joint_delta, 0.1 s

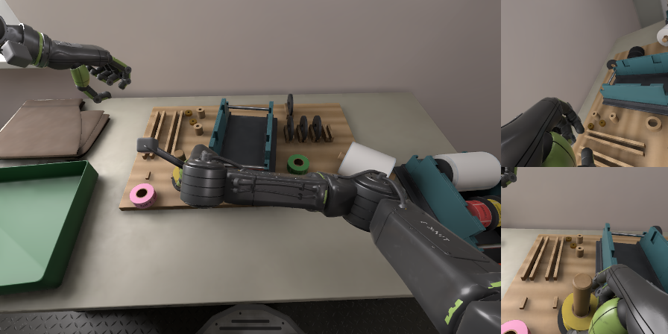R joints 58 3 -79 105 14 -91 117, 440 154 88, 16 52 -84, 95 -30 -1, 33, tips 15 14 124, 15 79 125, 6 45 62, -10 43 56, -22 42 51. L joints 85 61 -73 79 111 -62 -30, 567 306 220, 7 -18 -98, -70 69 -18, 11, tips 17 -28 106, 18 -66 107, 6 -43 74, -10 -40 66, -21 -39 59. Torso joints 344. Base. Head 0 52. Camera 98 3 546, 62 0 -78, 0 -100 0

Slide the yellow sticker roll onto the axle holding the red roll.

R499499498494500501497485t501521496i502479496m500500500r500500500l500500500 L500500500500500500500501t500501500i500499500m500500500r500500500l500500500 B500500500
